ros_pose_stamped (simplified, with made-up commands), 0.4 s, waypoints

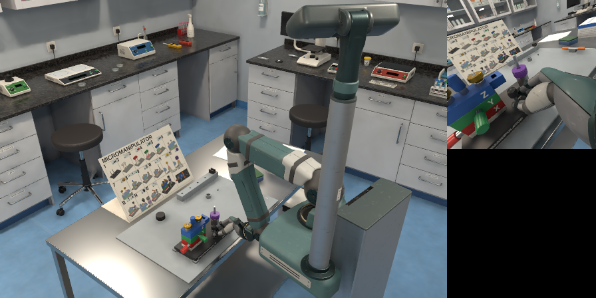R 472 68 52, 58 62 -53, 70 -71 -6, 2, tips 16 37 125, 24 54 126, 6 54 125. Base. Camera -471 875 1125, 65 -58 -49, -67 -74 0
pose: {position: {x: 0.4723, y: 0.0679, z: 0.0521}, orientation: {x: -0.813, y: -0.318, z: -0.440, w: 0.209}}
gripper: {position: 0.0018}
thumb: {thumb_x: 0.0163, thumb_y: 0.0373, thumb_z: 0.1245}
index: {index_x: 0.0239, index_y: 0.0539, index_z: 0.1259}
middle: {middle_x: 0.0064, middle_y: 0.0542, middle_z: 0.1248}
base: {forward: 0.0000, left: 0.0000, turn_left: 0.000}

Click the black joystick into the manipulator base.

pose: {position: {x: 0.4721, y: 0.0679, z: 0.0420}, orientation: {x: -0.813, y: -0.318, z: -0.440, w: 0.210}}
gripper: {position: 0.0000}
thumb: {thumb_x: 0.0173, thumb_y: 0.0473, thumb_z: 0.1214}
index: {index_x: 0.0225, index_y: 0.0479, index_z: 0.1237}
middle: {middle_x: 0.0061, middle_y: 0.0502, middle_z: 0.1231}
